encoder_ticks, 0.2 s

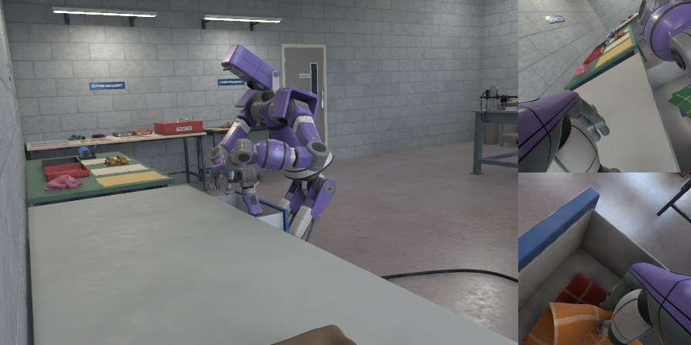R joints 73 -1 -96 87 46 -75 0, 280 129 688, 2 -46 -89, -5 89 -46, 0, tips 14 41 123, 23 52 126, 4 53 125, -13 47 122. L joints 45 55 -14 101 -81 71 125, 467 239 891, 8 -22 -97, -34 91 -24, 46, tips 15 -16 124, 21 -77 125, 4 -77 125, -12 -78 122. Torso joints 415. Base. Camera 1126 1773 1257, -47 -86 -18, -87 48 -5
2881,2040,956,3043,2572,1199,2046,0,14,41,123,23,52,126,4,53,125,-13,47,122,2563,2677,1886,3199,1125,2851,3471,46,15,-16,124,21,-77,125,4,-77,125,-12,-78,122,415,0,0,2048

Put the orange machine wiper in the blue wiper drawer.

2874,2050,958,3045,2565,1225,2038,0,19,71,107,18,29,115,5,43,120,-12,48,122,2563,2677,1886,3199,1125,2851,3471,46,15,-17,124,21,-77,125,4,-77,125,-12,-78,122,415,0,0,2048
